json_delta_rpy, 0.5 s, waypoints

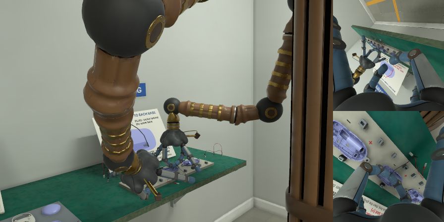R 541 40 884, 0 0 -100, -1 100 0, 0, tips 0 -8 163, 146 0 157, 0 9 164, -145 0 158. L 382 303 947, 44 -71 -55, -29 46 -84, 12, tips 0 16 163, 146 0 158, 0 -16 163, -146 0 158. Base. Camera -320 846 1302, 74 -66 -13, -67 -74 -4

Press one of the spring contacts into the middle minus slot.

{"right": {"position": {"x": -0.1, "y": 0.1, "z": 0.0}, "thumb": {"thumb_x": 0.0, "thumb_y": 4.8, "thumb_z": -3.7}, "index": {"index_x": -13.0, "index_y": 0.0, "index_z": 10.3}, "middle": {"middle_x": 0.0, "middle_y": -8.4, "middle_z": -5.8}, "ring": {"ring_x": 14.9, "ring_y": 0.0, "ring_z": 11.4}}, "left": {"position": {"x": 0.0, "y": 0.1, "z": -0.1}, "thumb": {"thumb_x": 0.0, "thumb_y": 0.0, "thumb_z": 0.1}, "index": {"index_x": 0.2, "index_y": 0.0, "index_z": 0.1}, "middle": {"middle_x": 0.0, "middle_y": 0.1, "middle_z": 0.1}, "ring": {"ring_x": -0.1, "ring_y": 0.0, "ring_z": 0.1}}, "base": {"forward": 0.1, "left": 0.0, "turn_left": 0.0}}
